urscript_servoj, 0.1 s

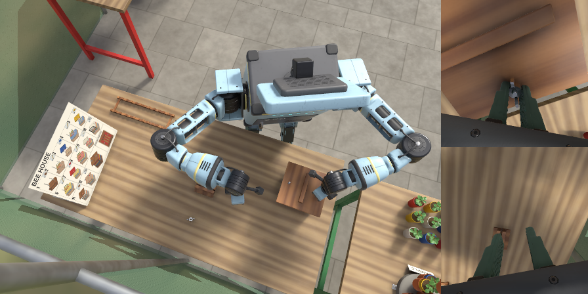R joints 125 54 -94 115 -76 95 -28, 420 -250 280, 0 0 -100, 100 0 0, 34. L joints 116 34 -105 113 -87 78 -72, 423 126 157, 0 0 -100, -50 87 0, 16. Torso joints 472. Base. Camera 659 -291 1540, -34 -1 -94, 7 100 -3
servoj([2.1777, 0.9466, -1.6358, 2.0154, -1.3348, 1.6573, -0.4946]) # right
rq_move(177) # right
servoj([2.0272, 0.5943, -1.8284, 1.9708, -1.5253, 1.3586, -1.2637]) # left
rq_move(218) # left
set_torso([0.472])
set_base([0.000, 0.000, 0.0000])

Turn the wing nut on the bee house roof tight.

servoj([2.1792, 0.9480, -1.6350, 2.0165, -1.3342, 1.6581, -0.4948]) # right
servoj([2.0297, 0.5925, -1.8296, 1.9721, -1.5218, 1.3493, -1.7500]) # left
rq_move(255) # left
